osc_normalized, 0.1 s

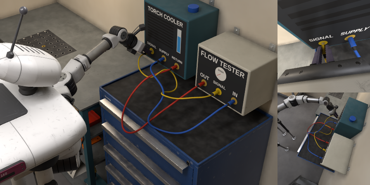R 932 406 1110, 74 1 -67, 2 -100 0, 14. Base. Camera -179 -977 2143, 49 65 -58, 79 -62 -2

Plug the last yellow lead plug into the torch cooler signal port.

[0.000, 0.000, 0.000, -0.001, 0.005, 0.001, 1.00, 0.000, 0.000, 0.000]
